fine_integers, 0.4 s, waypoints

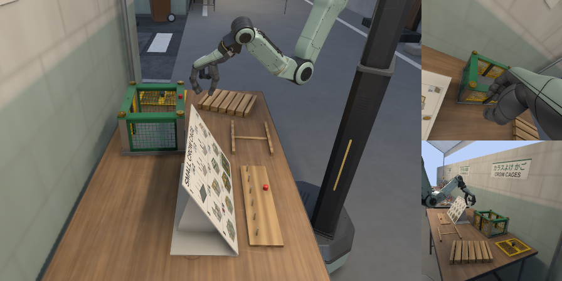R 419 403 269, 1 0 -100, 99 10 1, 28, tips 19 33 149, 31 80 150, 9 80 149, -13 48 79. Base. Camera -108 1321 737, 40 -74 -55, -87 -49 3
41917,40338,26927,21010,23296,137,2786,1915,3274,14897,3126,7959,14982,873,7980,14930,-1343,4845,7932,0,0,0

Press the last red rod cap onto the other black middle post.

31896,43886,27927,19514,24684,31,2796,1903,3289,14896,3124,7966,14980,870,7987,14927,-1345,4844,7945,9,0,2
